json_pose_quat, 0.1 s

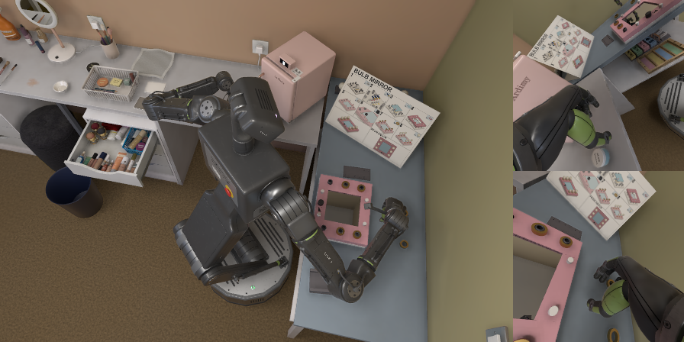R 462 -337 81, 2 3 -100, 87 49 3, 42, tips 15 18 124, 24 75 125, 7 75 126, -10 40 66, -21 39 60. L 254 339 137, -1 0 -100, -78 63 0, 37, tips 15 -12 124, 15 -82 125, 6 -44 74, -9 -41 66, -21 -39 60. Base. Camera -281 -530 1441, 27 41 -87, 84 -55 0
{"right": {"position": [0.462, -0.337, 0.081], "rotation": [0.000, 0.507, 0.862, 0.015], "gripper": 0.042, "thumb": [0.015, 0.018, 0.124], "index": [0.024, 0.075, 0.125], "middle": [0.007, 0.075, 0.126], "ring": [-0.010, 0.040, 0.066], "little": [-0.021, 0.039, 0.060]}, "left": {"position": [0.254, 0.339, 0.137], "rotation": [0.003, 0.430, -0.903, 0.000], "gripper": 0.037, "thumb": [0.015, -0.012, 0.124], "index": [0.015, -0.082, 0.125], "middle": [0.006, -0.044, 0.074], "ring": [-0.009, -0.041, 0.066], "little": [-0.021, -0.039, 0.060]}, "base": [0.000, 0.000, 0.000]}

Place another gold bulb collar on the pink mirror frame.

{"right": {"position": [0.514, -0.349, 0.077], "rotation": [0.006, 0.569, 0.822, 0.015], "middle": [0.006, 0.076, 0.126]}, "left": {"rotation": [0.002, 0.430, -0.903, 0.000], "ring": [-0.010, -0.041, 0.066], "little": [-0.021, -0.039, 0.059]}}
